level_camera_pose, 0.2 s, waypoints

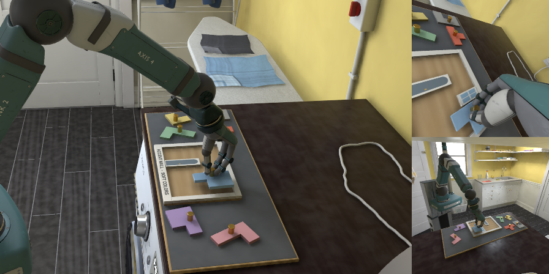R 54 705 978, -18 97 -16, 81 24 54, 7, tips 16 34 125, 23 58 125, 7 53 125. Base. Camera 1809, 3 53 85, 100 -5 0
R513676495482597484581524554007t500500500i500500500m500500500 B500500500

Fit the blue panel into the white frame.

R513678495484597483579523556000t500505499i500497499m500498499
